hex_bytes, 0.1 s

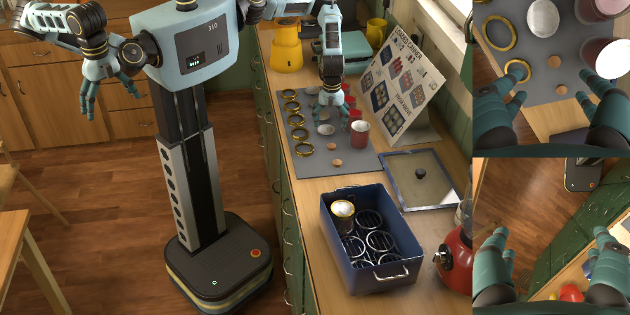R -369 671 1035, 0 100 0, 77 0 64, 112, tips 19 -66 131, 19 66 131, -19 66 131, -19 -66 131. L 249 1039 1388, 1 100 0, 98 -1 -20, 76, tips 19 46 131, 19 -46 131, -19 -46 131, -19 46 131. Base. Camera 2081, -5 65 76, 100 8 0

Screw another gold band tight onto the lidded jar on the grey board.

8008008008008008000008008008008008008008008008008008008007C071E8B380980E7B3511800800800800800800800800800800800800800800800
